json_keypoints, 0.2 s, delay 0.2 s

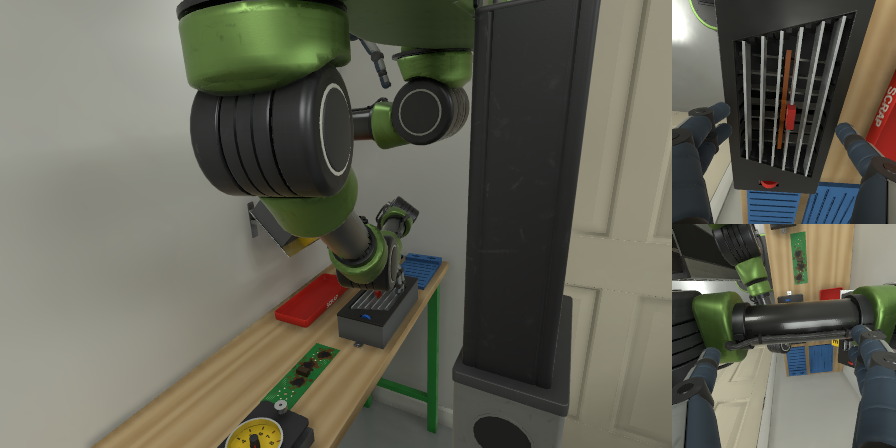R 252 -229 1514, 0 0 -100, 100 0 0, 126, tips 0 -75 146, 12 74 147, -12 74 147. L 289 -386 961, 0 0 -100, 100 4 0, 106, tips 0 62 146, 12 -61 147, -12 -61 147. Base. Camera -153 488 1471, 53 -79 -31, -84 -53 -7
{"right": {"points": [252.5, -229.1, 1633.9, 179.3, -229.1, 1514.0, 325.4, -229.0, 1513.8], "thumb": [0.0, -74.9, 145.6], "index": [11.5, 73.6, 146.7], "middle": [-11.5, 73.6, 146.7]}, "left": {"points": [288.9, -385.3, 1081.2, 352.1, -383.3, 961.3, 226.2, -388.2, 961.1], "thumb": [0.0, 62.1, 145.7], "index": [11.5, -61.1, 146.8], "middle": [-11.5, -60.9, 146.8]}, "base": [0.0, 0.0, 0.000]}

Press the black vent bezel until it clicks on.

{"right": {"points": [253.3, -230.6, 1633.3, 180.0, -230.4, 1513.4, 326.1, -230.4, 1513.1]}, "left": {"points": [270.3, -386.9, 1108.7, 343.1, -384.4, 988.9, 197.8, -390.1, 988.6], "thumb": [0.0, 75.3, 145.6], "index": [11.5, -74.2, 146.7], "middle": [-11.5, -74.0, 146.7]}, "base": [0.1, 0.0, 0.000]}
